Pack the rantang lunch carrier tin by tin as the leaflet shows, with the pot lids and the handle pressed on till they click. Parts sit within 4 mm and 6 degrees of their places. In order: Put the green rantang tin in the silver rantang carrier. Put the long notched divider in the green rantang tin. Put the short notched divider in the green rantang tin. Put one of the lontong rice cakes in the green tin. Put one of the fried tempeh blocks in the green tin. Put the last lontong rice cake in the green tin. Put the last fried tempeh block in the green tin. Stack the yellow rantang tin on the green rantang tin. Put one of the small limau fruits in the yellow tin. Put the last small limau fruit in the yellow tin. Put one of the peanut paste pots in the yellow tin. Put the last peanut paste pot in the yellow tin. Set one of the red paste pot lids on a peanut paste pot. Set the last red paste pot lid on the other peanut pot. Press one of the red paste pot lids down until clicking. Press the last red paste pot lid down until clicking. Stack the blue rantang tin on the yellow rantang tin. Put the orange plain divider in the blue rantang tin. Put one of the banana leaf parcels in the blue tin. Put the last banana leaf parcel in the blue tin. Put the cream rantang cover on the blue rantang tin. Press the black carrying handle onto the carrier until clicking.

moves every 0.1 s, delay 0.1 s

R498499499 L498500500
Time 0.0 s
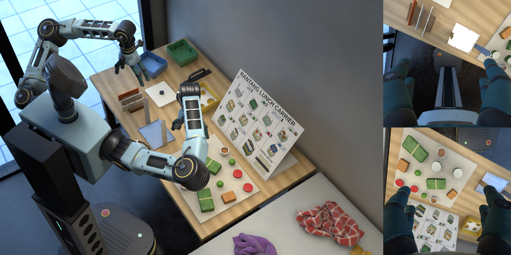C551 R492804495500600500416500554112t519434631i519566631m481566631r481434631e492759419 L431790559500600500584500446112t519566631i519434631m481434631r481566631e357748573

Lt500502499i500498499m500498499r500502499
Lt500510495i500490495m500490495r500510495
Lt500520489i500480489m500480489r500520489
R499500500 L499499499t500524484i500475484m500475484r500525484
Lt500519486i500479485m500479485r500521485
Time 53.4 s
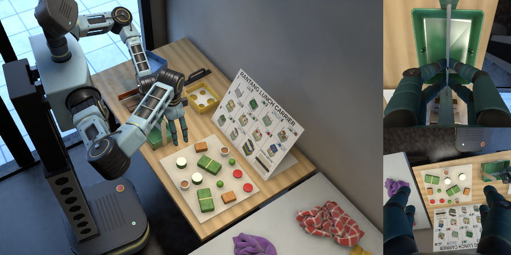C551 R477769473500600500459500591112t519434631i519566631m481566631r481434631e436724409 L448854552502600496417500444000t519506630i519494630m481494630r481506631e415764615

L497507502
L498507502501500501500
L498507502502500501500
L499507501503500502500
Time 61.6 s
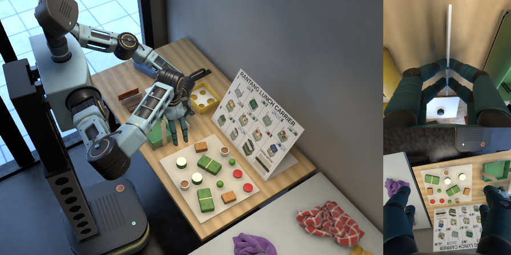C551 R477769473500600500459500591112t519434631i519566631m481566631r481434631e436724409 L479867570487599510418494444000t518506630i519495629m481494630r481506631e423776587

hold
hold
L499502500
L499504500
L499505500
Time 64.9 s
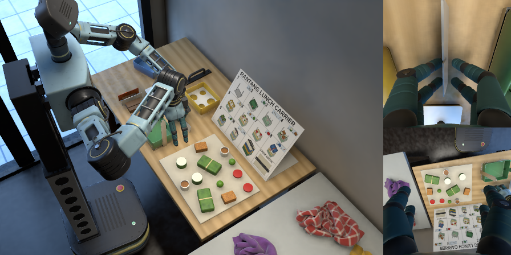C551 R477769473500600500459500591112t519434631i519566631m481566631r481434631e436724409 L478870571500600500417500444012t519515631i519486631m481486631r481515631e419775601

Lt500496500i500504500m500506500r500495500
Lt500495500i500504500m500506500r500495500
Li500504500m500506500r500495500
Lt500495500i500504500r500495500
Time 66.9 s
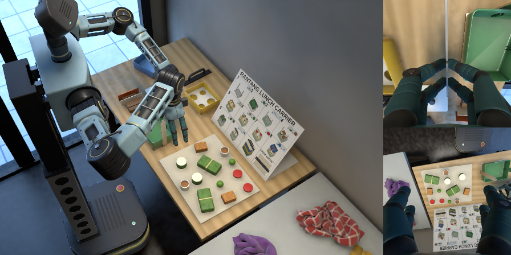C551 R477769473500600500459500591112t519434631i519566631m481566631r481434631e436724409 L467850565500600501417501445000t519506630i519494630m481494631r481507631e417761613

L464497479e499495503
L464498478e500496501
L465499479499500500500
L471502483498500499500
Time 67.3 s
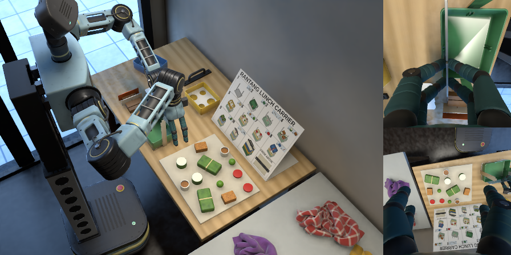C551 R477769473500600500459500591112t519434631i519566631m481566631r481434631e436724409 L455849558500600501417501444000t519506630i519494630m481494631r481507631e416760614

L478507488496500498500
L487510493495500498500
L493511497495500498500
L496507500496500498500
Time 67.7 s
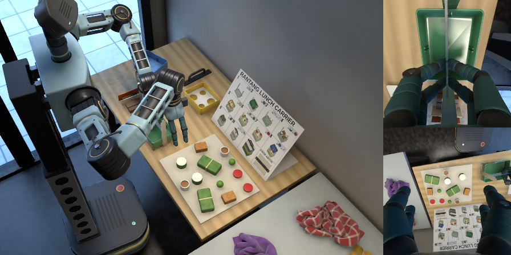C551 R477769473500600500459500591112t519434631i519566631m481566631r481434631e436724409 L448851553502600497417500444000t519506630i519494630m481494631r481507631e415762616

hold
hold
L499500500
hold
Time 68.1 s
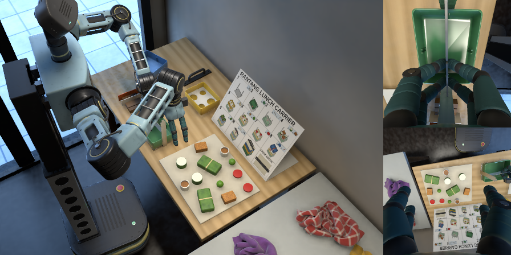C551 R477769473500600500459500591112t519434631i519566631m481566631r481434631e436724409 L448853553504600494417500444000t519506630i519494630m481494631r481507631e414762617

hold
L499502501500502500500
L500504501
L499506502500502500500t500479487r500465473
L499506502
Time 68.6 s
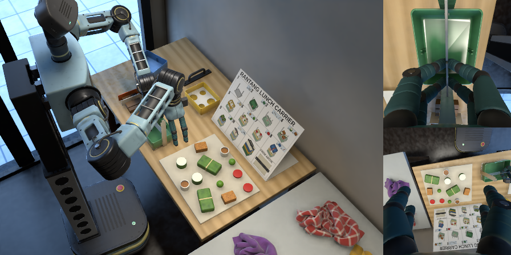C551 R477769473500600500459500591112t519434631i519566631m481566631r481434631e436724409 L448854553504600494416500446000t519506630i519494630m481494631r481507631e414763616

L498506502
L498506502
L498506501502500500500
L499506499503500501500
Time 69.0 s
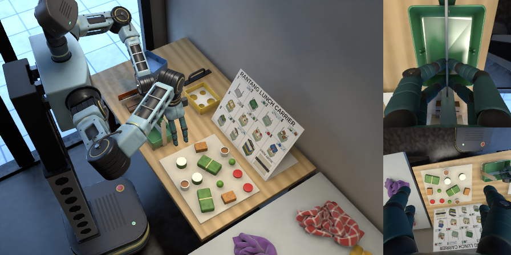C551 R477769473500600500459500591112t519434631i519566631m481566631r481434631e436724409 L448856554503600494416500446000t519506630i519494630m481494631r481507631e414764616

L500505498504500502500
L501505498504500503500
L500505498503500502500
L500506499502500501500
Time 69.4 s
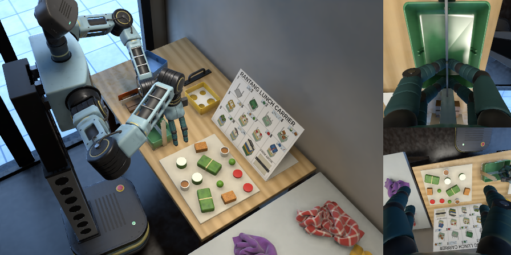C551 R477769473500600500459500591112t519434631i519566631m481566631r481434631e436724409 L448858553500600499416500446000t519506630i519494630m481494631r481507631e416765612

L499507500
L499507500
L499507500
L499506500
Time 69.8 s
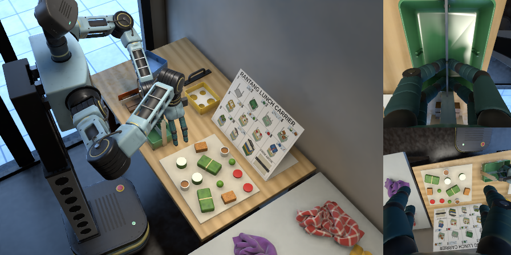C551 R477769473500600500459500591112t519434631i519566631m481566631r481434631e436724409 L448861553500600500416500446000t519506630i519494630m481494631r481507631e417767611

L499506500
L499506500
L499507500
L499507500
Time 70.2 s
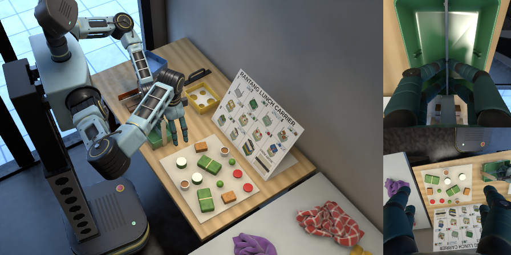C551 R477769473500600500459500591112t519434631i519566631m481566631r481434631e436724409 L448863553500600500416500446000t519506630i519494630m481494631r481507631e417768610

L499506500
L499506500
L499506500
L499506500
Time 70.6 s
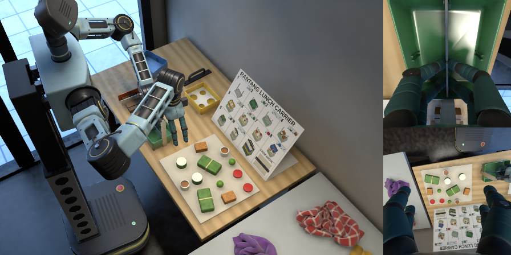C551 R477769473500600500459500591112t519434631i519566631m481566631r481434631e436724409 L448866553500600500416500446000t519506630i519494630m481494631r481507631e417770610

L499504500
hold
hold
Lt500484492i500526483m500529481r500472482
Lt500494497i500510495m500511495r500490495
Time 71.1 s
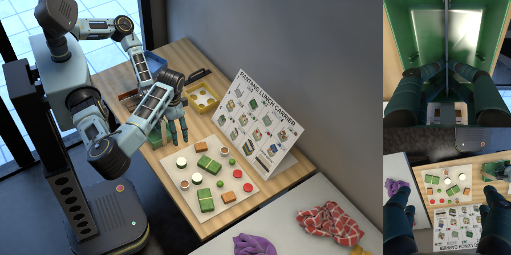C551 R477769473500600500459500591112t519434631i519566631m481566631r481434631e436724409 L448867553500600500416500446000t519506630i519494630m481494631r481507631e417770609

Lt500501500i500499500m500499500r500501500
Lt500503500i500497500m500497500r500503500
Lt500505500i500495500m500495500r500505500
Lt500507500i500493500m500492499r500507500
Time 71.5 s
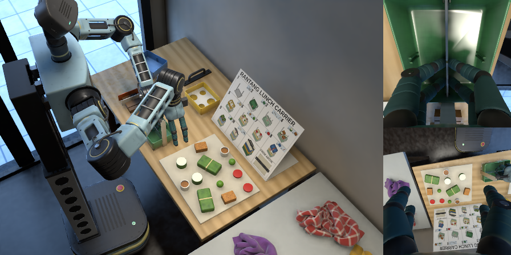C551 R477769473500600500459500591112t519434631i519566631m481566631r481434631e436724409 L448867553500600500416500446003t519509630i519490630m481491631r481510631e417770609

hold
Lt500503501i500497501m500495500r500503500
Lm500498500
hold
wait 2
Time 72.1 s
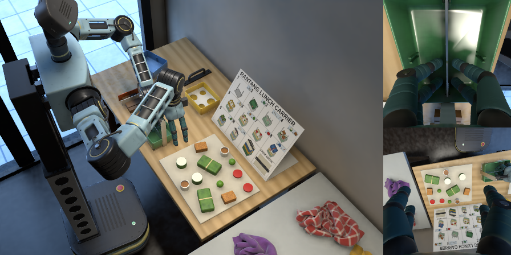C551 R477769473500600500459500591112t519434631i519566631m481566631r481434631e436724409 L448867553500600500416500446013t519515631i519485631m481485631r481515631e417770609

L499489501t500502500i500498500m500498500r500502500
L500478502500498500500
L505470506500492500500t500502500
L511470510500484500500
L518475516500475500500
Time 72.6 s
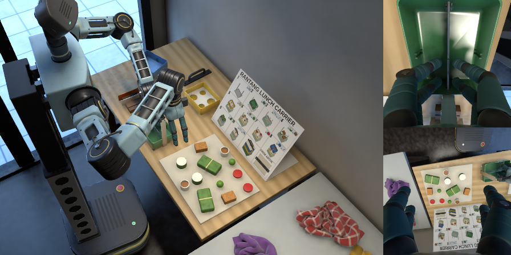C551 R477769473500600500459500591112t519434631i519566631m481566631r481434631e436724409 L449860554500600500418500442017t519517631i519484631m481483631r481517631e416766612

L523480520500468500500
L522487527500464500500
L517493533500462500500
L510497539500462500500
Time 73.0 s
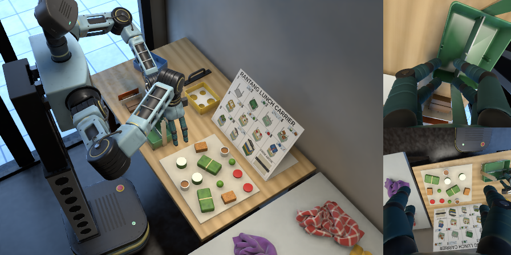C551 R477769473500600500459500591112t519434631i519566631m481566631r481434631e436724409 L457853561500600500445500417017t519517631i519483631m481483631r481517631e414764616

L503501544500462500500
L493503547500463500500
L482504548501463500500
L468505546501466500500e466495531
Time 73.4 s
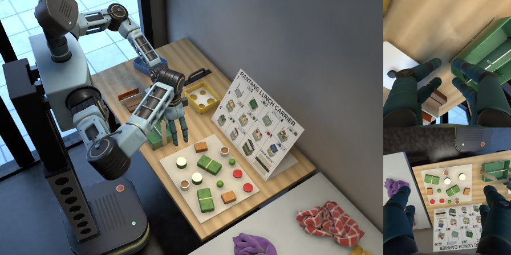C551 R477769473500600500459500591112t519434631i519566631m481566631r481434631e436724409 L458854576500600499487499401017t519517631i519483631m481483631r481517631e406764624

L456506541500469500500e460494532
L446506535500474500500
L441506530500476501500
L439505527500479501500
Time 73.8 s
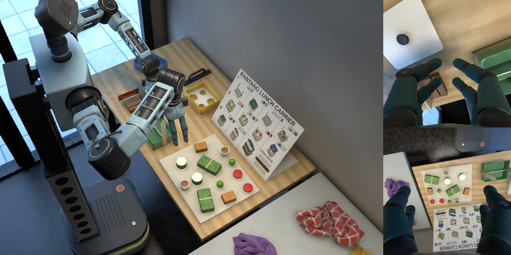C551 R477769473500600500459500591112t519434631i519566631m481566631r481434631e436724409 L443856590501600500523500403017t519517631i519483631m481483631r481517631e391762635

L440505524500480501500
L445505521500483501500
L453504517500485501500
L469503511
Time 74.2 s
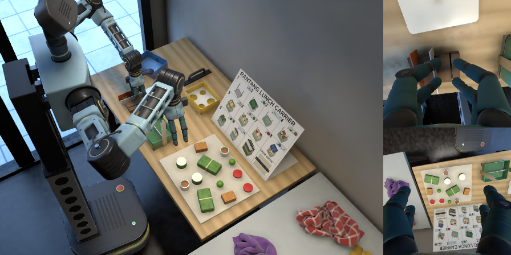C551 R477769473500600500459500591112t519434631i519566631m481566631r481434631e436724409 L424857598501600500545499411017t519517631i519483631m481483631r481517631e373761642

hold
hold
L499500500
hold
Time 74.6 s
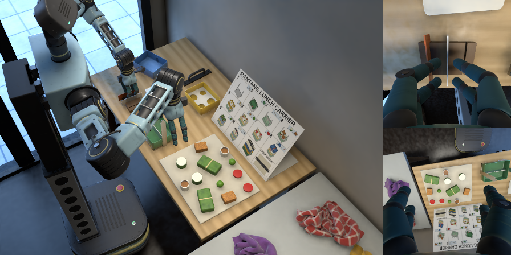C551 R477769473500600500459500591112t519434631i519566631m481566631r481434631e436724409 L418858600500600500550500413017t519517631i519483631m481483631r481517631e370761642

L499501500
L499507500
L499514500
L499519499
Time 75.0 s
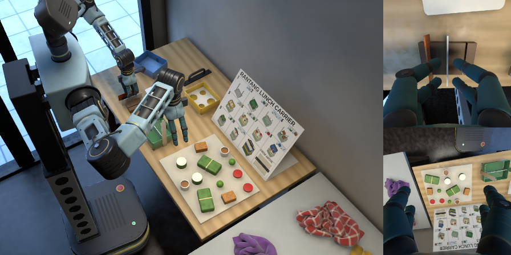C551 R477769473500600500459500591112t519434631i519566631m481566631r481434631e436724409 L418859600500600500550500413017t519517631i519483631m481483631r481517631e371762642

L499520499
L499518500
L499514500
hold
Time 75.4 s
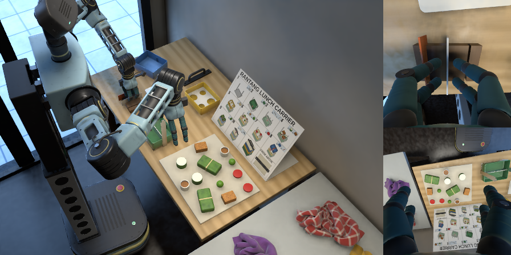C551 R477769473500600500459500591112t519434631i519566631m481566631r481434631e436724409 L418866600499600500550500413017t519517631i519483631m481483631r481517631e373765641

L499503500
hold
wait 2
Lt500495500i500506500m500504500r500495500
hold
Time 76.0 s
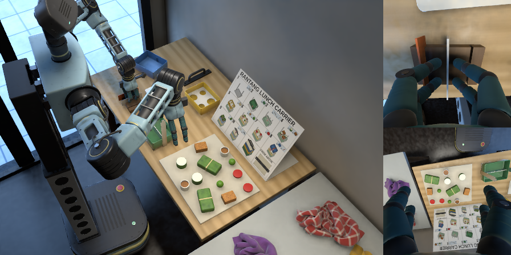C551 R477769473500600500459500591112t519434631i519566631m481566631r481434631e436724409 L418867600500600500550500413017t519517631i519483631m481483631r481517631e374765641

Lt500495500m500504500r500495500
Lt500495500i500506500m500504500r500495500
Lt500495500i500506500m500504500r500495500
Lt500495500i500506500m500504500r500495500
